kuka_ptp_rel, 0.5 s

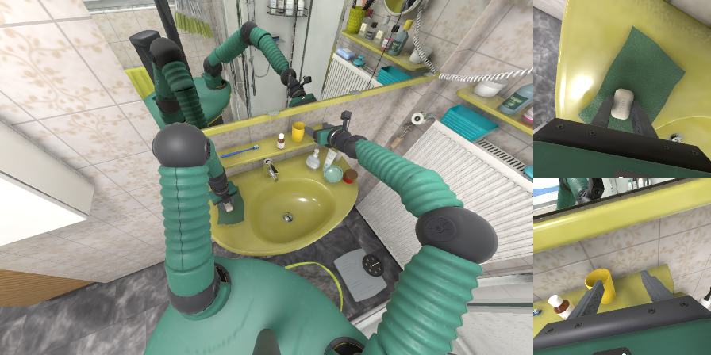R joints 8 49 41 75 31 5 -65, 750 104 297, 69 59 -42, 65 -76 0, 73. L joints 20 33 -9 125 14 23 19, 369 363 25, 0 0 -100, 86 -51 0, 34. Torso joints 688. Camera 100 32 795, 53 25 -81, 43 -91 0

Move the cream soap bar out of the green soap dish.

R: PTP_REL {A1 2.33, A2 -1.55, A3 2.10, A4 3.16, A5 -0.01, A6 -0.98, A7 -0.38}
L: PTP_REL {A1 0.07, A2 0.01, A3 0.04, A4 0.00, A5 0.02, A6 0.00, A7 -0.05}
L: GRIP(53.9)
